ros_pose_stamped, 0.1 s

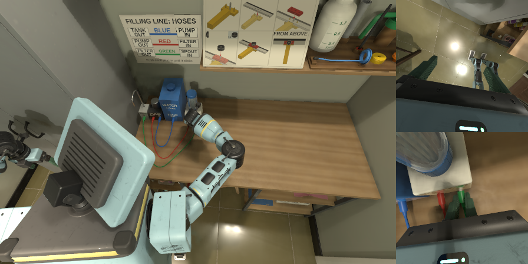R 636 -332 39, 45 -7 -89, -16 -99 -1, 14. L 326 371 237, 0 0 -100, 0 -100 0, 110. Base. Camera -55 -367 1030, 53 2 -85, -5 -100 -6
right_pose: {position: {x: 0.6364, y: -0.3319, z: 0.0393}, orientation: {x: 0.969, y: -0.077, z: 0.236, w: 0.016}}
right_gripper: {position: 0.0143}
left_pose: {position: {x: 0.3262, y: 0.3708, z: 0.2374}, orientation: {x: -1.000, y: 0.000, z: -0.001, w: 0.000}}
left_gripper: {position: 0.1100}
base: {forward: 0.0000, left: 0.0000, turn_left: 0.000}

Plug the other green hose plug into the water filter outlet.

right_pose: {position: {x: 0.6469, y: -0.3337, z: 0.0392}, orientation: {x: 0.967, y: -0.077, z: 0.241, w: 0.015}}
right_gripper: {position: 0.0003}
left_pose: {position: {x: 0.3276, y: 0.3707, z: 0.2371}, orientation: {x: -1.000, y: 0.000, z: 0.000, w: 0.000}}
base: {forward: 0.0001, left: 0.0000, turn_left: 0.000}
